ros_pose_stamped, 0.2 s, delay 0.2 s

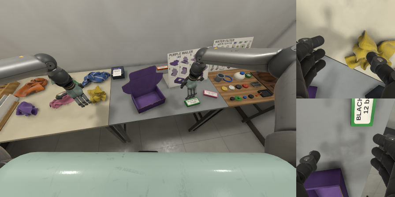R 593 -285 949, 0 0 -100, -94 -34 0, 87, tips 0 -53 145, 23 52 146, 0 52 146, -23 52 146. L 506 450 974, 5 2 -100, 78 62 5, 70, tips 0 45 145, 23 -43 147, 0 -43 147, -23 -43 147. Base. Head 0 56. Camera 127 2 1551, 56 0 -83, 0 -100 0
right_pose: {position: {x: 0.5925, y: -0.2854, z: 0.9489}, orientation: {x: 0.820, y: -0.573, z: 0.000, w: 0.002}}
right_gripper: {position: 0.0873}
right_thumb: {thumb_x: 0.0000, thumb_y: -0.0533, thumb_z: 0.1447}
right_index: {index_x: 0.0230, index_y: 0.0519, index_z: 0.1464}
right_middle: {middle_x: 0.0000, middle_y: 0.0518, middle_z: 0.1463}
right_ring: {ring_x: -0.0230, ring_y: 0.0518, ring_z: 0.1463}
left_pose: {position: {x: 0.5057, y: 0.4502, z: 0.9743}, orientation: {x: 0.433, y: 0.901, z: 0.020, w: 0.019}}
left_gripper: {position: 0.0697}
left_thumb: {thumb_x: 0.0000, thumb_y: 0.0449, thumb_z: 0.1450}
left_index: {index_x: 0.0230, index_y: -0.0427, index_z: 0.1466}
left_middle: {middle_x: 0.0000, middle_y: -0.0425, middle_z: 0.1467}
left_ring: {ring_x: -0.0230, ring_y: -0.0426, ring_z: 0.1469}
base: {forward: 0.0000, left: 0.0000, turn_left: 0.000}
head: {pan: 0.003, tilt: 0.976}

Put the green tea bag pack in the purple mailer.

right_pose: {position: {x: 0.5802, y: -0.3785, z: 0.9218}, orientation: {x: 0.810, y: -0.587, z: 0.005, w: -0.001}}
right_gripper: {position: 0.0876}
right_thumb: {thumb_x: 0.0000, thumb_y: -0.0537, thumb_z: 0.1447}
right_index: {index_x: 0.0230, index_y: 0.0523, index_z: 0.1464}
right_middle: {middle_x: 0.0000, middle_y: 0.0521, middle_z: 0.1463}
right_ring: {ring_x: -0.0230, ring_y: 0.0522, ring_z: 0.1463}
left_pose: {position: {x: 0.5287, y: 0.5306, z: 0.9769}, orientation: {x: 0.415, y: 0.910, z: -0.001, w: 0.007}}
left_gripper: {position: 0.0701}
left_thumb: {thumb_x: 0.0000, thumb_y: 0.0449, thumb_z: 0.1449}
left_index: {index_x: 0.0230, index_y: -0.0431, index_z: 0.1466}
left_middle: {middle_x: 0.0000, middle_y: -0.0429, middle_z: 0.1467}
left_ring: {ring_x: -0.0230, ring_y: -0.0429, ring_z: 0.1469}
base: {forward: 0.0001, left: -0.0001, turn_left: 0.000}
